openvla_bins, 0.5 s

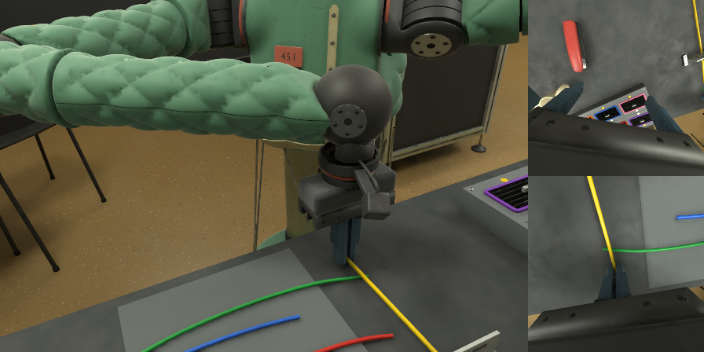R 107 102 578, 6 85 52, -92 26 -31, 4. L 470 -9 338, 6 85 52, -96 -10 28, 110. Camera 412, -6 -85 -52

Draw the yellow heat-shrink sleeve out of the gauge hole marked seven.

101 93 179 128 128 128 0 128 128 128 128 128 128 255
